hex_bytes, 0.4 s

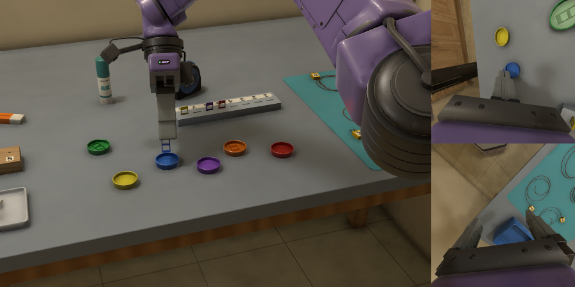R 551 397 885, 0 100 0, -96 0 28, 94. L -80 480 813, 6 82 -57, -9 57 82, 1. Camera 537, 0 52 85, 100 0 0

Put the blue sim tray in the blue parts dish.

8008008008008008000007F98778C281A7E47F1FFF
